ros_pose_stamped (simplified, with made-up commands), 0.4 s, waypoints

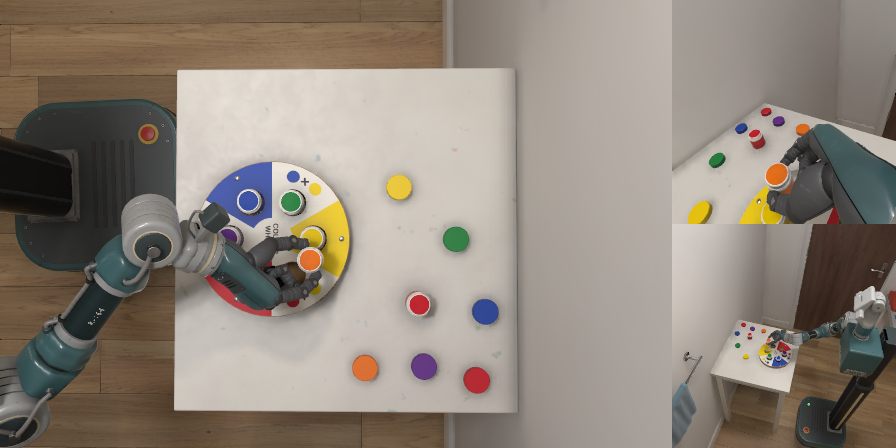R 524 -189 95, 70 24 -67, 32 -95 -1, 19, tips 15 23 124, 15 68 125, 7 45 63, -10 42 56, -22 41 51. Camera 589 -172 1052, -2 3 -100, 100 -4 -3
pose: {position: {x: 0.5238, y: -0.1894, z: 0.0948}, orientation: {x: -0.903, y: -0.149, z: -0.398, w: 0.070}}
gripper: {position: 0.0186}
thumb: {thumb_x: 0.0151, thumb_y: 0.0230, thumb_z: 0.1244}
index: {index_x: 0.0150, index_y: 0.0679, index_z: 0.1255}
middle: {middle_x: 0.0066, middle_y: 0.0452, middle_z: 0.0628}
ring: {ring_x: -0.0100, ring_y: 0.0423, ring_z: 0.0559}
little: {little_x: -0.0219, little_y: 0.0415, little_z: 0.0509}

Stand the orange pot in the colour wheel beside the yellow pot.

pose: {position: {x: 0.4904, y: -0.2125, z: 0.0670}, orientation: {x: -0.904, y: -0.140, z: -0.398, w: 0.067}}
gripper: {position: 0.0030}
thumb: {thumb_x: 0.0168, thumb_y: 0.0401, thumb_z: 0.1203}
index: {index_x: 0.0176, index_y: 0.0496, index_z: 0.1204}
middle: {middle_x: 0.0067, middle_y: 0.0444, middle_z: 0.0633}
ring: {ring_x: -0.0104, ring_y: 0.0418, ring_z: 0.0565}
little: {little_x: -0.0213, little_y: 0.0417, little_z: 0.0515}
